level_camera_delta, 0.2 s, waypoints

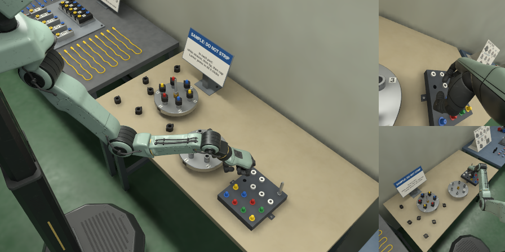R 197 1359 934, 0 100 0, 100 0 8, 17, tips 22 31 129, 23 82 131, 8 52 89, -13 49 79. Base. Camera 2328, 0 75 66, 100 0 0

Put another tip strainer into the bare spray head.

R533514482499502499501t501499500i500500500m500500500r500500500
